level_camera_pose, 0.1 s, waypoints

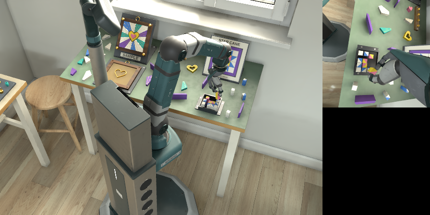R 270 1245 1182, 34 80 -49, -44 60 67, 1, tips 20 34 123, 18 59 108, 6 41 64. Base. Camera 2108, 0 75 66, 100 0 0
R568811546534580451456560567001t500500500i500500500m500500500 B500500500

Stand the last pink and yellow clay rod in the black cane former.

R552812551555580476427560532000t501505499i500498500m500500501
